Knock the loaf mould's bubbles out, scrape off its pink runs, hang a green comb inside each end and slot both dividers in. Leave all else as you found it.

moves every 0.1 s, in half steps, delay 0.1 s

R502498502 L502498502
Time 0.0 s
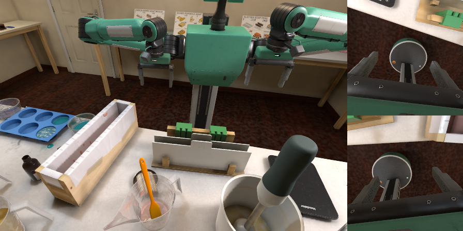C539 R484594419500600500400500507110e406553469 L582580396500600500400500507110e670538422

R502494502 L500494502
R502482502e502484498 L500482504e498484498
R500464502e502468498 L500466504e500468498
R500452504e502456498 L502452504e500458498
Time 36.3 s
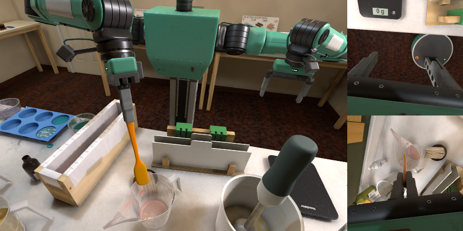C539 R482568325516590459463544581006e401524409 L597588388500600500405500531110e668558441

R500584500
R496586503
R499584504
R501584504e502538487
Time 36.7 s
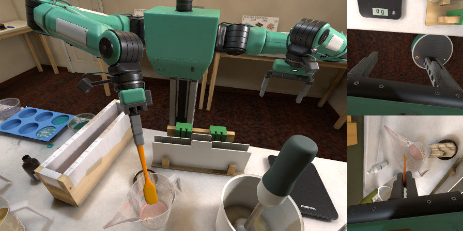C539 R483584324517588457466547581006e400530407 L596588387500600500405500531110e668558441

R501580504e502534489
R499572504e502530491
R497552505e504528491
R497534505
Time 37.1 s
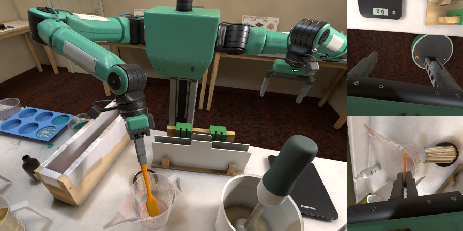C539 R483602324517588457465547581006e400537405 L597588387500600500405500531110e668558442

R496524503
R498520502
R498512502
hold
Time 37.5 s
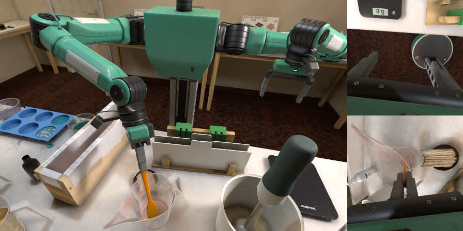C539 R483608324518588456466547581006e400541404 L596588387500600500405500531110e668558441

hold
hold
R498504502502500502540
R498504502502500502540
R498504502502500500540
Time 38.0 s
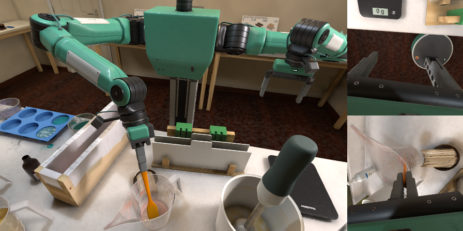C539 R483608324518588456465548581008e400541404 L596588388500600500405500531110e668558441

R498498502502500500535
R497496505
hold
R496484509
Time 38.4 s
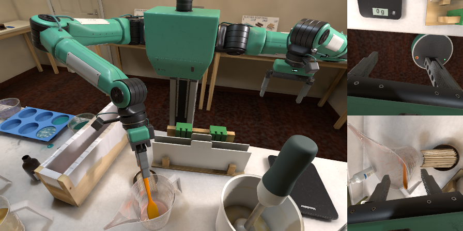C539 R483609324518589457465546582064e400541404 L596588387500600500405500531110e668558441

R491460520
R496444533500502500500
R510442543504506501500
R540452550509512502500
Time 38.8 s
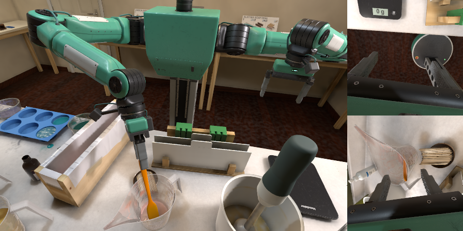C539 R482602328517589457466546582064e398537406 L596588387500600500405500531110e668558441

R576468559515518505500e565458478
R598482568521522506500e590464467
R604486570523524506500e596472468
R603490573521524504500e599480472
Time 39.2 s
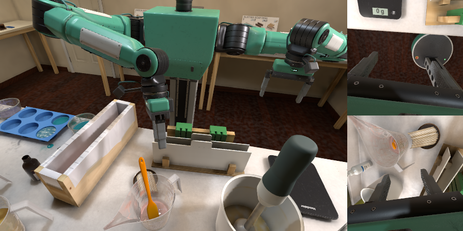C539 R497595340509593465475536590064e409529403 L597588387500600500405500531110e668558442

R601498575521524502500e599490474
R603504575523524502500e600498478
R605508572522522500500
R604514570522522500500
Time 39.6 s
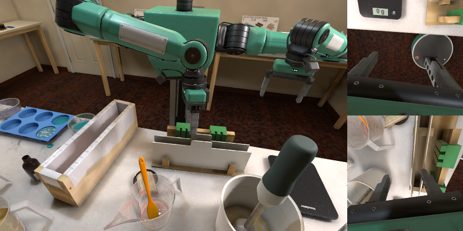C539 R519595356501598481492519598064e431525397 L596588387500600500405500531110e668557441

R600518569522522498500
R584518560518520499500
R559512546512514498500
R536506528508508499500
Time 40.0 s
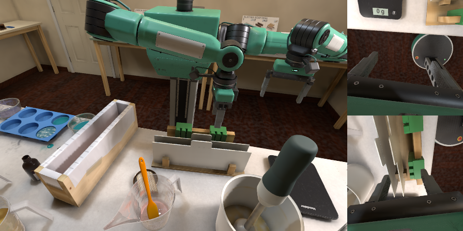C539 R541599370499600496508504600064e451529395 L597588387500600500405500531110e668557441

R512502512
hold
hold
hold
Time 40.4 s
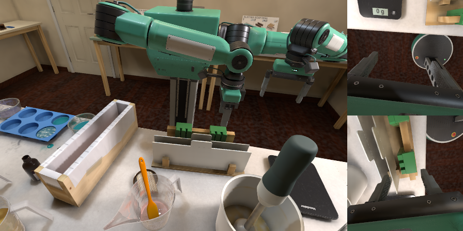C539 R546600373500600500512500599064e455531394 L596588387500600500405500531110e668557441

R498530509
R497560515500498500500
R496570513
R496562511500498498500
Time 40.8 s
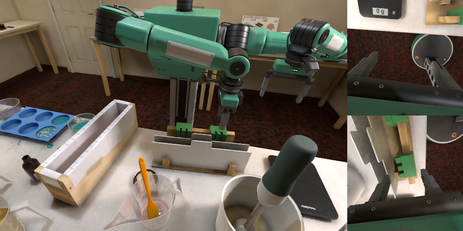C539 R545607375500600500511500599064e455534394 L597588388500600500405500531110e668557441

R498554509
R497546505
R498540502
R498536502
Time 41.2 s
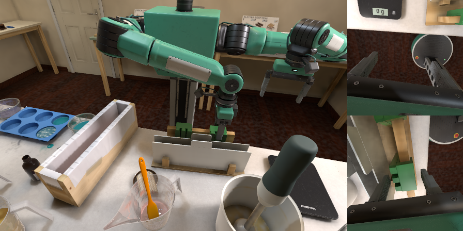C539 R545619376500600500510500600064e455540392 L596588387500600500405500531110e668557441

R498522502
hold
hold
hold
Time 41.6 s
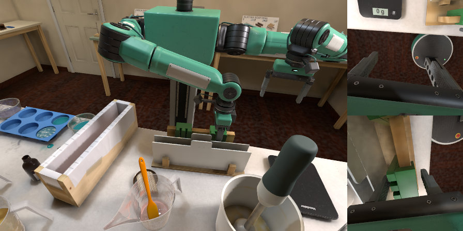C539 R545624376500600500510500600064e456543392 L597588387500600500405500531110e668557441

hold
R498498502500500500460
R498498502500500500460
R498498502500500500460
R498498502500500500490
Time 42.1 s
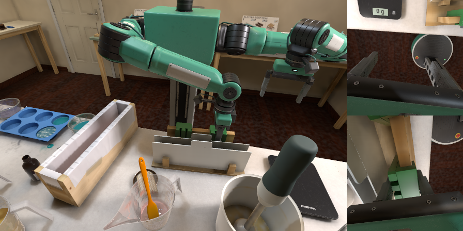C539 R545624376500600500510500599045e456543392 L597588387500600500405500531110e668557441

R498494502498500500490
R498476502498500500490
R498456502500500500500
R498438502
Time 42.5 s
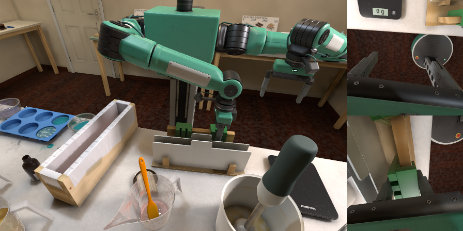C539 R545621376500600500510500599045e456542392 L597588387500600500405500531110e668557441

R498424502e498458509
R498400502
R495380505
R479378510500502500500
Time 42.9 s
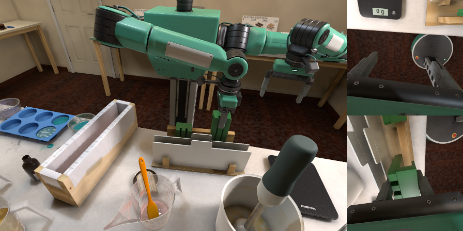C539 R545603376500600500510500600045e454533394 L597588387500600500405500531110e668558441

R456392516500504498500
R420430527499504496500
R389470539499506494500
R376492543499508494500
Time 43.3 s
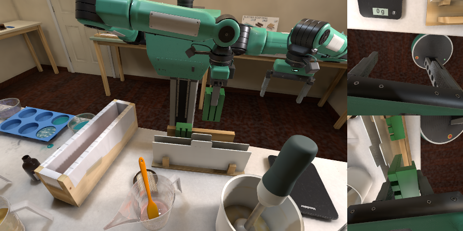C539 R533584380502600499512501599045e443521397 L597588387500600500405499531110e668558441

R374498543501508494500e372494532
R376498543501506494500
R378498545499506496500
R376498545499508496500
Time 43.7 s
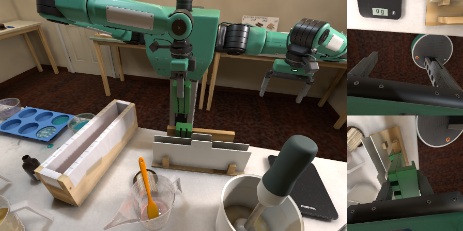C539 R506583388507600498518501598045e413520405 L596588387500600500405500531110e668558441

R376498543501508494500
R374498543501508494500e377518583
R374498545499508496500e380518597
R374498545499508496500e387530606
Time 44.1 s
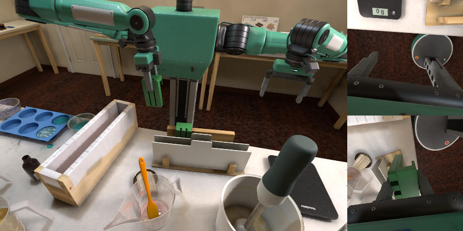C539 R476582398512599496525501597045e379524426 L596588387500600500405500531110e668558441

R376498543499506496500e395540615
R384498542501506494500e408542620
R395502537501506496500
R424510528500504498500
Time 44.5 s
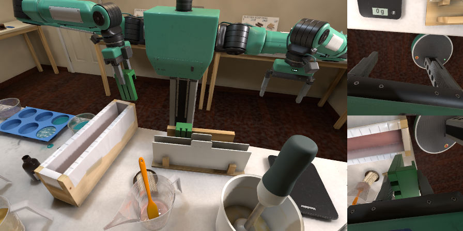C539 R451582407516599495529500596045e359533452 L596588388500600500405500531110e668558442

R452520517500504498500
R477528508
R492528503
R498518502
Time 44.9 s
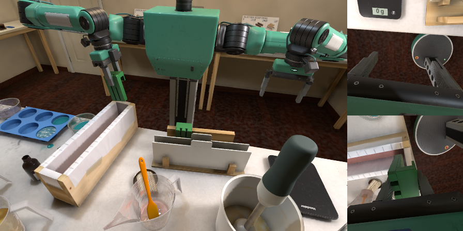C539 R445587409517598495531500595045e355537459 L596588388500600500405500531110e668558441

hold
hold
hold
hold
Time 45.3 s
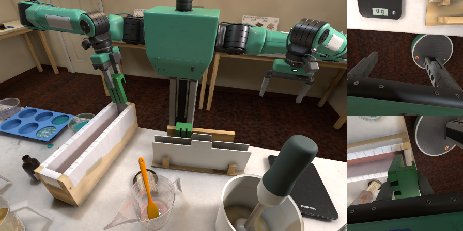C539 R445588409517598495531500595045e355538459 L596588388500600500405500531110e668558441

hold
R500498502
R500498502
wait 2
R501506504
R503514508
R501516506
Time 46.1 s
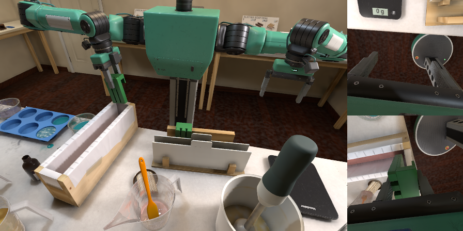C539 R445589409517598495531500595045e355539459 L596588387500600500405500531110e668558441

R499516504
R493514505
R489510506
R494510503500500502500
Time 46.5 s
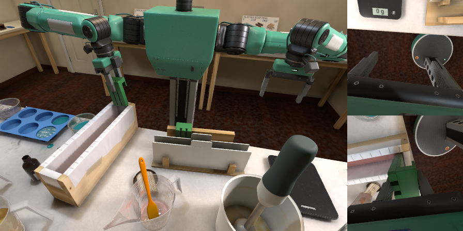C539 R445593409517598495531500595045e355540459 L596588387500600500405500531110e668558441

R502514502501498508500
R510524500505500515500e522484451
R514534499506500521500e533480433
R514540501506500519500e531490435
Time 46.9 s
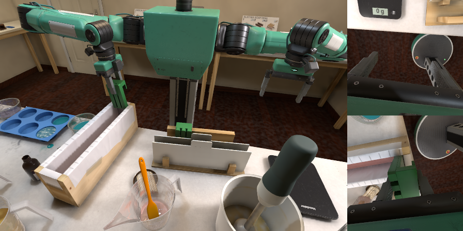C539 R445597409511599496530500595045e356540455 L596588388500600500405500531110e668558441

R511544506504500513500e527504448
R506544509501500508500e513512469
R502538510e507514484
R502532510
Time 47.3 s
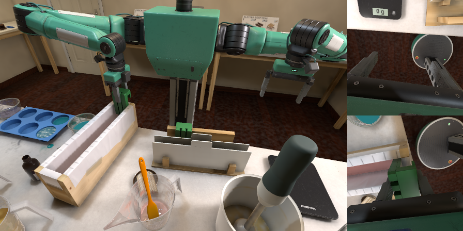C539 R448606409500600499531501595045e361539444 L596588387500600501405500531110e668558441

R502528510
R501524508
R499522506
R499520504
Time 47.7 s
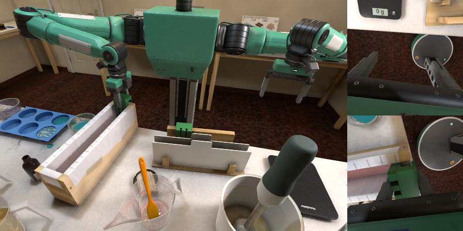C539 R448613409500600499531501595045e362543442 L596588387500600500405500531110e668558442

R499516504
R501508504
hold
hold
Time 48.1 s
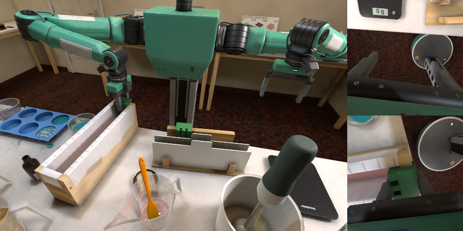C539 R448616409500600499531501595045e362545442 L596588387500600500405500531110e668558442

R501500504500500500515
hold
hold
hold
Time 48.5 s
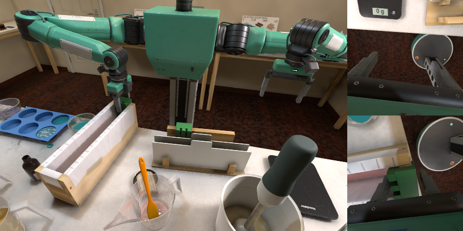C539 R448617410500600500531500595060e362545442 L596588388500600500405500531110e668558441

R498478502
R498446502
R509420496
R528406489500496500500e523446482
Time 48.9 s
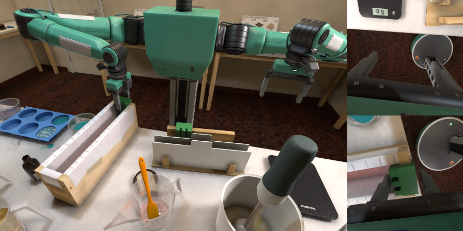C539 R448609410500600499531501595060e362540443 L596588387500600500405500531110e668558441

R560418473500494500500e551444444
R597450454500492500500e580456404
R620478444502490500500e603470386
R625492441500488500500e612478392
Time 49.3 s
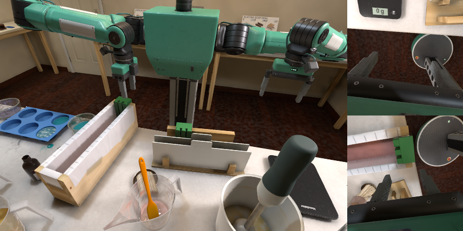C539 R460595404500600499527501596060e372531431 L596587388500600500405500531110e668558441

R626500442500488498500e620492401
R626508444500488498500e620502411
R622516445498488498500
R620524444498488498500
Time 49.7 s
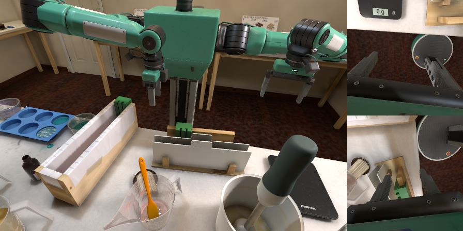C539 R492595389500600501517499599060e404529405 L597588387500600500405500531110e668557441

R603524451498490498500
R575520466498494500500
R543512480498496498500
R515504493
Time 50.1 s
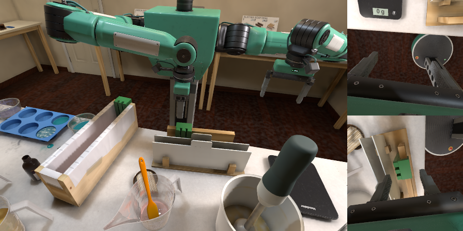C539 R511600380499600501511500599060e419532398 L597588387500600501405500531110e668557441

R500500500
hold
R498500502500500500500
R498516502500500500504
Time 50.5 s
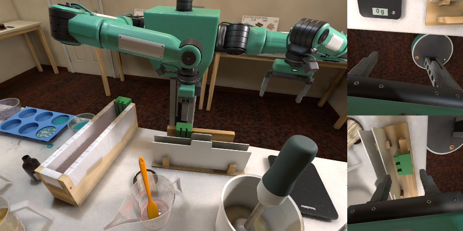C539 R513600379500600500510500599060e421533397 L596588388500600500405500531110e668557441

R498546500
R496564501
R496564501e509528492
R496556503e509522494
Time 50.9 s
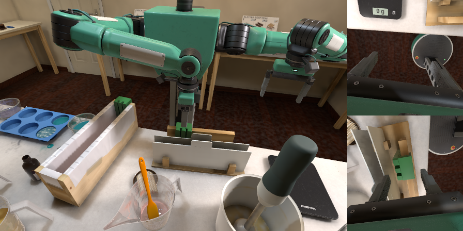C539 R513609379500600500510500599064e422538396 L597588387500600500405500531110e668557441

R499546504e507524495
R499542504e507530493
R498540502
R498530502
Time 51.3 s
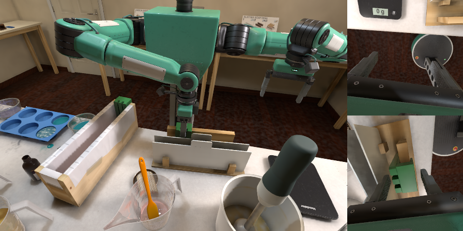C539 R513620379500600500510500599064e423543395 L597588387500600500405500531110e668558441

R498514502
hold
hold
hold
hold
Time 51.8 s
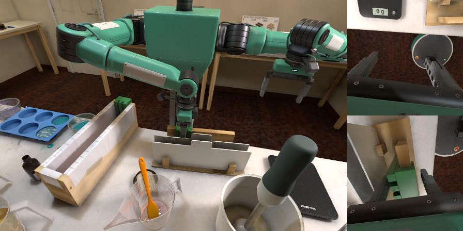C539 R513624379500600500510500599064e423545394 L597588387500600500405500531110e668557441

R496498503
hold
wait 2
R498498502500498500460
R498498502500498500460
